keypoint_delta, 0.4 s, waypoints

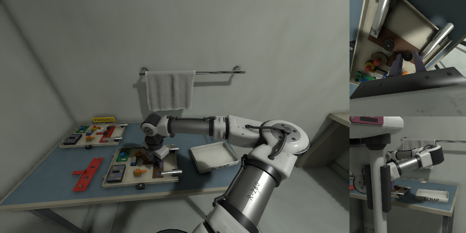R -79 484 330, 1 100 0, 77 -1 -63, 29. Base. Camera 520, 0 56 83, 100 0 0

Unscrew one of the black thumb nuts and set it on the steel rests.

R500500500534499500466500499 B500500500
